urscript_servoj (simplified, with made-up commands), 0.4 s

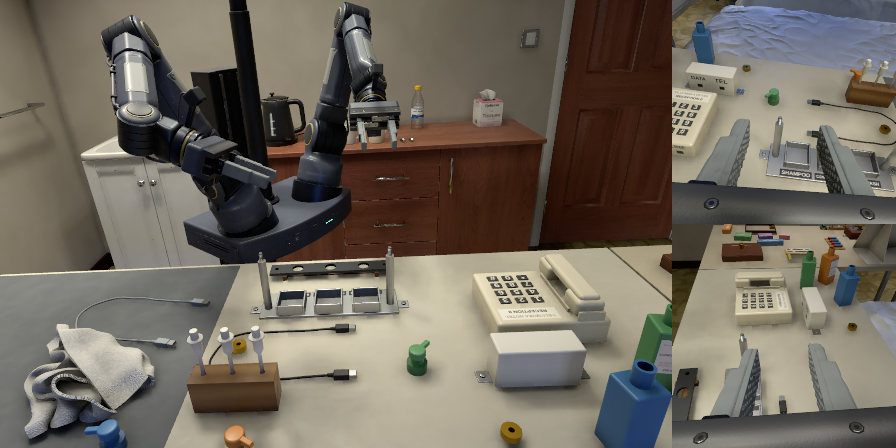R joints -6 -11 -44 110 53 56 68, 424 -364 1104, 80 47 -38, 54 -83 13, 38. L joints -26 11 8 119 113 5 46, 447 -64 1095, 60 -69 -40, -75 -66 2, 52. Torso joints 453. Base. Camera 969 -816 1333, -60 68 -42, 77 64 -6
right: servoj([-0.1084, -0.1866, -0.7750, 1.9226, 0.9232, 0.9700, 1.1897])
right: rq_move(168)
left: servoj([-0.4579, 0.1839, 0.1365, 2.0856, 1.9798, 0.0817, 0.8018])
left: rq_move(134)
set_torso([0.453])
set_base([0.000, 0.000, 0.0000])

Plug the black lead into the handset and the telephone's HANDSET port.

right: servoj([-0.1143, -0.0976, -0.7642, 1.8754, 0.9377, 0.9226, 1.2353])
left: servoj([-1.1059, 0.3004, -0.4407, 1.9994, 2.2436, -0.0021, 0.7590])
set_base([0.000, 0.000, 0.0002])
